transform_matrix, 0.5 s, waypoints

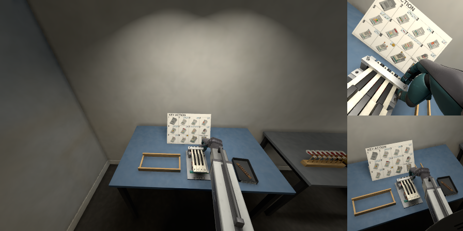R 711 -61 98, 6 6 -100, 100 2 6, 19, tips 15 30 122, 23 64 123, 6 63 122, -7 29 71, -17 28 64. Base. Camera 42 173 872, 83 2 -56, 3 -100 0
matrix: -0.021 0.998 0.058 0.711 0.998 0.017 0.064 -0.061 0.062 0.059 -0.996 0.098; gripper: 0.019; thumb: 0.015 0.030 0.122; index: 0.023 0.064 0.123; middle: 0.006 0.063 0.122; ring: -0.007 0.029 0.071; little: -0.017 0.028 0.064
base: 0.000 0.000 0.000

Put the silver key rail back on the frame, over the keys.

matrix: -0.051 0.997 0.056 0.709 0.997 0.047 0.066 -0.062 0.063 0.059 -0.996 0.116; gripper: 0.038; thumb: 0.015 0.022 0.122; index: 0.023 0.072 0.123; middle: 0.006 0.078 0.123; ring: -0.009 0.030 0.076; little: -0.018 0.032 0.069
